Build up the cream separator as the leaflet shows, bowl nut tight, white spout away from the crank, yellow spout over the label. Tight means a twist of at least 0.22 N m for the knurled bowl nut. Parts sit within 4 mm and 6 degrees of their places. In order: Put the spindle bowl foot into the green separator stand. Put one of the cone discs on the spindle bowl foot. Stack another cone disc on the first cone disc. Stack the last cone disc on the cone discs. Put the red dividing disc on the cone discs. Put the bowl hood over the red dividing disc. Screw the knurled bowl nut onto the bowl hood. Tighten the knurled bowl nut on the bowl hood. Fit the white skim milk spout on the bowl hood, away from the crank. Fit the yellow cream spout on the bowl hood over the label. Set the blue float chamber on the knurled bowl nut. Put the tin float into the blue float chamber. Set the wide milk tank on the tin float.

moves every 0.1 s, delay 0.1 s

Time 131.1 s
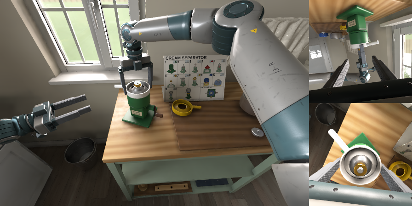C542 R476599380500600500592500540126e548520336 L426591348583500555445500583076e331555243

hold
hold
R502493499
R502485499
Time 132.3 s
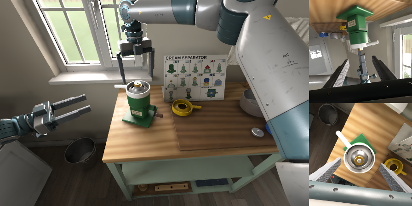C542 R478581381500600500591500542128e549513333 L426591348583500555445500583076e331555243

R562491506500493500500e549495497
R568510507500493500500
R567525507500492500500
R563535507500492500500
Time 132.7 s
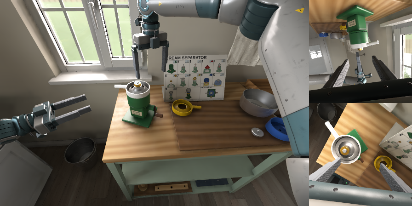C542 R496578383500600500587500549128e562510332 L426591348583500555445500583076e331555243

R561542506500493500500
R559545506500493500500
R558546506500493500500
R558548505500492500500
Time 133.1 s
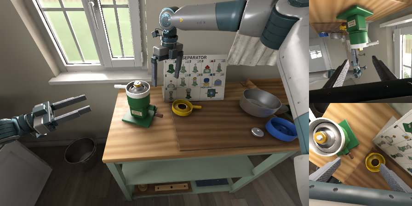C542 R514591385500600500583500556128e579516332 L426591348583500555445500583076e331555243

R556550505500492500500e538528498
R552553505500493500500
R546555504500493500500
R539558504500493500500
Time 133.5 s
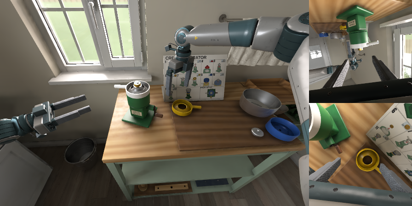C542 R530606387500600500578500562128e592524331 L425591348583500555445500583076e331555243

R530556503500493500500
R521551501500494500500
R514542500
R508532499500497500500
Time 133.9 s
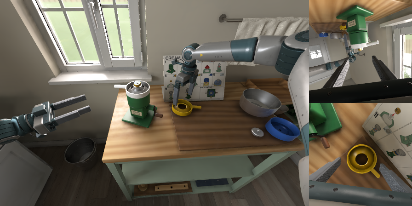C542 R539623388500600499574501568128e599534330 L425591348583500555445500583076e331555243

R504521499
hold
hold
hold
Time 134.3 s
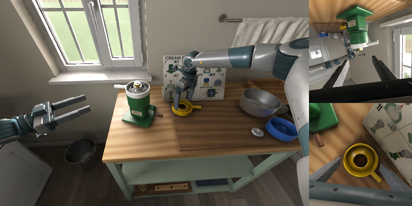C542 R541630388500600499572501569128e599539331 L425591348583500555445500583076e331555243

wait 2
R500502500
R499505500
R499510500
R500514500e495506503
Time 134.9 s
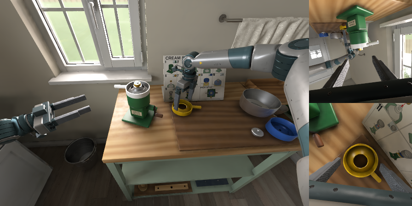C542 R540631388500600499572501569128e599539331 L425591348583500555445500583076e331555243

R501518499
R501519499
R501518499
R500514499
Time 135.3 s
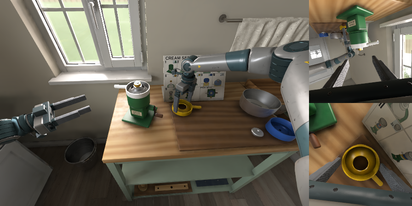C542 R540636388500600499572501569128e598541332 L425591348583500555445500583076e331555243

R501509499
hold
hold
R501500499501500500460
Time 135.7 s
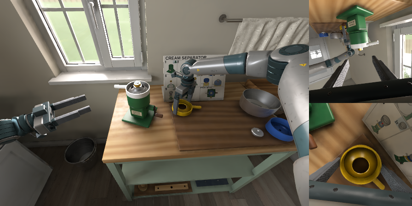C542 R540640388500600499572501569128e598543333 L425591348583500555445500583076e331555243

R500500499501500500460
R500499499501500500460
R501499499500500500490
R501500499500500500490
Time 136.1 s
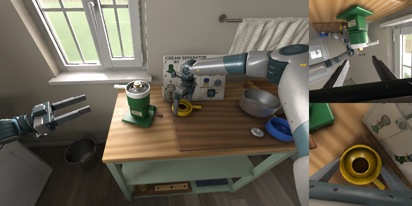C542 R540640388500600500572500569123e598543333 L425591348583500555445500583076e331555243

R501500500500500500490
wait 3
R501499499
hold
hold
R500490499500505500500
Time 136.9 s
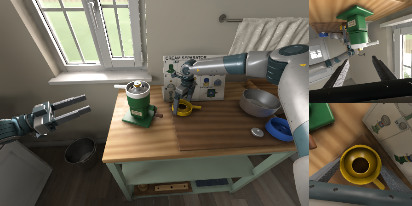C542 R540640388500600499572500569123e598544333 L425591348583500555445500583076e331555243

R500479499500510500500
R498465499500517500500
R496456498500521500500
R494451498500524500500
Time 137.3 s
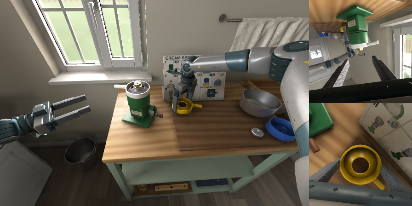C542 R540634388500600500579500561123e598541332 L425591347583500555445500583076e331555243

R491449498500525500500e492471497
R488450497500526500500e489471498
R485451496500526500500e486470498
R481452496500526500500
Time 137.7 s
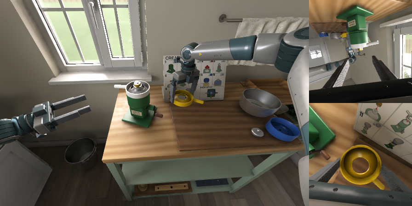C542 R537619388500600500593500538123e597532331 L425591348583500555445500583076e331555243

R478453496500526500500
R475455496500526500500
R473456495500526500500
R470459494500526500500
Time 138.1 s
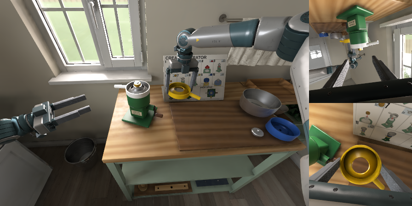C542 R530605387500600500599500511123e593523330 L425591348583500555445500583076e331555243

R468460494500526500500
R465463494499526500500
R464464494500526500500
R462465494500526500500
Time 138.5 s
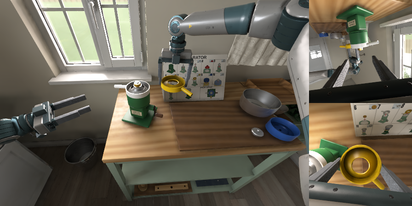C542 R520593386500600500598500483123e585516330 L425591348583500555445500583076e331555243

R462465493500526500500
R462466493500526500500
R461467493500526500500
R460470493500526500500e458482497
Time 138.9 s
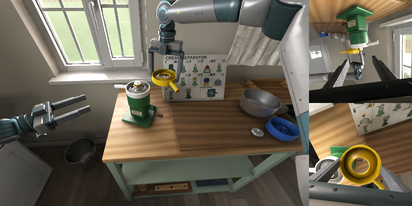C542 R508583384500600500590500456123e575509330 L426591348583500555445500583076e331555243

R459472493500526500500e456483496
R457475493500526500500
R455480493500525500500
R453488492500525500500
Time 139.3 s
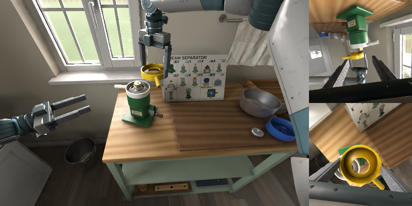C542 R495575383500600500574500433123e562503328 L426591348583500555445500583076e331555243

R453498492500525500500
R458510492500525500500
R466519494501523500500
R477522495501519501500
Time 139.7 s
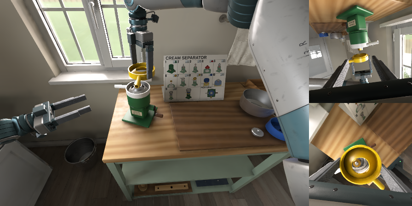C542 R481575381500600499554499416123e549502328 L426591348583500555445500583076e331555243

R487520497501515501500
R495513498
R499507498
hold
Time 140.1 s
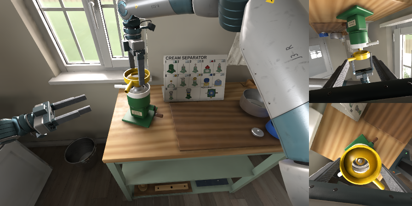C542 R476581380500600500540500408123e544504328 L426591348583500555445500583076e331555243

hold
hold
hold
R502501499499501500500
R502504500
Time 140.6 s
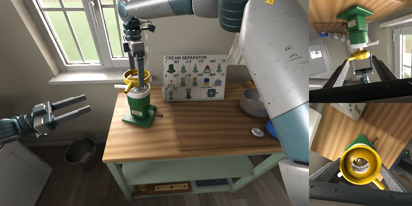C542 R476581380500600500540500408123e544504328 L426591348583500555445500583076e331555243

R501512500
R501520500
R501524499
R501524498
